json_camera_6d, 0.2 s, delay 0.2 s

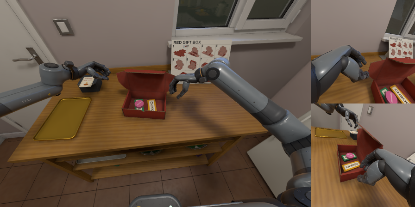R 101 -50 595, -30 75 59, -70 -59 40, 24, tips 17 26 124, 25 67 125, 6 67 124, -14 67 121. L -263 -152 624, 76 33 56, 5 84 -55, 24, tips 17 -26 124, 25 -67 125, 6 -67 125, -14 -67 121. Base. Head -4 47. Camera 1403, 0 -68 -73
{"right": {"position": [0.101, -0.050, 0.595], "rotation": [-0.644, 0.290, -0.708, -0.702, -0.592, 0.395], "gripper": 0.024, "thumb": [0.017, 0.026, 0.124], "index": [0.025, 0.067, 0.125], "middle": [0.006, 0.067, 0.124], "ring": [-0.014, 0.067, 0.121]}, "left": {"position": [-0.263, -0.152, 0.624], "rotation": [0.651, -0.440, -0.618, 0.045, 0.836, -0.547], "gripper": 0.024, "thumb": [0.017, -0.026, 0.124], "index": [0.025, -0.067, 0.125], "middle": [0.006, -0.067, 0.125], "ring": [-0.014, -0.067, 0.121]}, "base": [0.000, 0.000, 0.000], "head": [-0.071, 0.821]}

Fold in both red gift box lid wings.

{"right": {"position": [0.118, -0.062, 0.585], "rotation": [-0.762, 0.045, -0.646, -0.483, -0.704, 0.521], "gripper": 0.024, "thumb": [0.017, 0.026, 0.124], "index": [0.025, 0.068, 0.125], "middle": [0.006, 0.066, 0.124], "ring": [-0.014, 0.066, 0.121]}, "left": {"position": [-0.274, -0.170, 0.653], "rotation": [0.560, -0.585, -0.586, 0.050, 0.730, -0.681], "gripper": 0.025, "thumb": [0.017, -0.026, 0.124], "index": [0.025, -0.067, 0.125], "middle": [0.006, -0.067, 0.125], "ring": [-0.015, -0.068, 0.121]}, "base": [0.000, 0.000, 0.000], "head": [-0.072, 0.821]}
